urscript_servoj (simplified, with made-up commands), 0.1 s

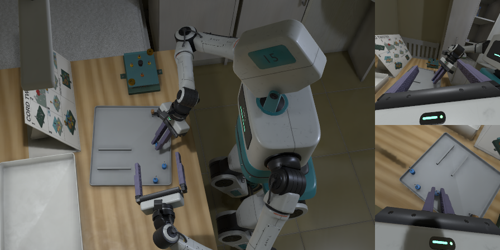R joints 65 37 -75 129 -130 88 59, 428 -62 57, 42 21 -88, 46 -89 0, 17. L joints 31 45 -14 105 -53 72 -37, 438 108 259, 2 -99 -10, -94 -6 33, 128. Torso joints 308. Base. Camera 491 847 1814, -9 -49 -87, -99 10 5
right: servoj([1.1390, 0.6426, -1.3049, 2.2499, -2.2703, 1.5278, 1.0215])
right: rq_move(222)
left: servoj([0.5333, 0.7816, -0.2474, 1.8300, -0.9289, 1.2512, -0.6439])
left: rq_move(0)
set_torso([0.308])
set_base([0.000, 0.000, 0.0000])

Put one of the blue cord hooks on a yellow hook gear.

right: servoj([1.1719, 0.7230, -1.2323, 2.2873, -2.1974, 1.5832, 1.0642])
right: rq_move(254)
left: servoj([0.5337, 0.7816, -0.2479, 1.8308, -0.9296, 1.2506, -0.6429])
set_base([0.000, 0.000, -0.0003])
